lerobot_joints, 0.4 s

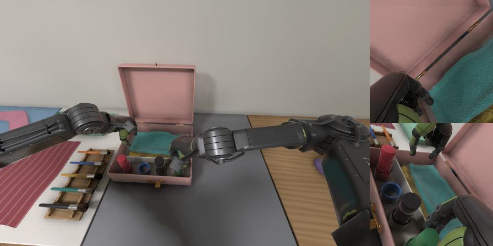R joints 79 35 -89 131 -132 69 -110, 365 3 97, -6 12 -99, 83 56 2, 21, tips 15 29 124, 24 65 125, 6 65 125, -10 43 56, -22 42 51. L joints 75 58 -78 120 56 -69 51, 476 190 104, -1 -1 -100, -97 25 1, 27, tips 15 -18 124, 15 -76 126, 6 -44 74, -10 -40 66, -21 -39 59. Torso joints 352. Base. Head -3 44. Camera 104 -4 544, 71 -4 -70, -5 -100 0
{"right_j1.pos": 79.2, "right_j2.pos": 35.0, "right_j3.pos": -88.8, "right_j4.pos": 131.3, "right_j5.pos": -132.2, "right_j6.pos": 69.3, "right_j7.pos": -109.9, "right_grip.pos": 22, "right_thumb_x.pos": 14.8, "right_thumb_y.pos": 29.0, "right_thumb_z.pos": 123.7, "right_index_x.pos": 23.5, "right_index_y.pos": 65.3, "right_index_z.pos": 125.2, "right_middle_x.pos": 5.9, "right_middle_y.pos": 65.2, "right_middle_z.pos": 125.2, "right_ring_x.pos": -10.0, "right_ring_y.pos": 43.1, "right_ring_z.pos": 55.9, "right_little_x.pos": -22.1, "right_little_y.pos": 42.1, "right_little_z.pos": 50.9, "left_j1.pos": 75.1, "left_j2.pos": 57.8, "left_j3.pos": -77.8, "left_j4.pos": 119.9, "left_j5.pos": 55.7, "left_j6.pos": -68.6, "left_j7.pos": 51.0, "left_grip.pos": 28, "left_thumb_x.pos": 15.1, "left_thumb_y.pos": -18.2, "left_thumb_z.pos": 124.1, "left_index_x.pos": 14.6, "left_index_y.pos": -75.9, "left_index_z.pos": 125.7, "left_middle_x.pos": 6.4, "left_middle_y.pos": -43.7, "left_middle_z.pos": 74.2, "left_ring_x.pos": -10.2, "left_ring_y.pos": -40.2, "left_ring_z.pos": 65.6, "left_little_x.pos": -21.5, "left_little_y.pos": -38.9, "left_little_z.pos": 59.5, "t1.pos": 352.4, "forward.pos": 0.0, "left.pos": 0.0, "turn_left.pos": 0.0, "pan.pos": -3.1, "tilt.pos": 44.3}

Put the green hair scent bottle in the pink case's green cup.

{"right_j1.pos": 77.7, "right_j2.pos": 34.9, "right_j3.pos": -89.9, "right_j4.pos": 130.8, "right_j5.pos": -134.5, "right_j6.pos": 68.5, "right_j7.pos": -109.7, "right_grip.pos": 7, "right_thumb_x.pos": 16.3, "right_thumb_y.pos": 48.6, "right_thumb_z.pos": 117.0, "right_index_x.pos": 22.7, "right_index_y.pos": 55.1, "right_index_z.pos": 122.0, "right_middle_x.pos": 5.8, "right_middle_y.pos": 55.9, "right_middle_z.pos": 121.9, "right_ring_x.pos": -10.1, "right_ring_y.pos": 43.3, "right_ring_z.pos": 55.9, "right_little_x.pos": -21.7, "right_little_y.pos": 42.1, "right_little_z.pos": 50.7, "left_j1.pos": 75.0, "left_j2.pos": 57.8, "left_j3.pos": -77.8, "left_j4.pos": 119.8, "left_j5.pos": 55.7, "left_j6.pos": -68.6, "left_j7.pos": 51.0, "left_grip.pos": 28, "left_thumb_x.pos": 15.0, "left_thumb_y.pos": -18.3, "left_thumb_z.pos": 124.1, "left_index_x.pos": 14.6, "left_index_y.pos": -75.7, "left_index_z.pos": 125.7, "left_middle_x.pos": 6.4, "left_middle_y.pos": -43.8, "left_middle_z.pos": 74.3, "left_ring_x.pos": -10.3, "left_ring_y.pos": -39.8, "left_ring_z.pos": 65.8, "left_little_x.pos": -20.6, "left_little_y.pos": -39.1, "left_little_z.pos": 59.3, "t1.pos": 352.4, "forward.pos": -0.1, "left.pos": 0.0, "turn_left.pos": 0.0, "pan.pos": -3.1, "tilt.pos": 44.3}
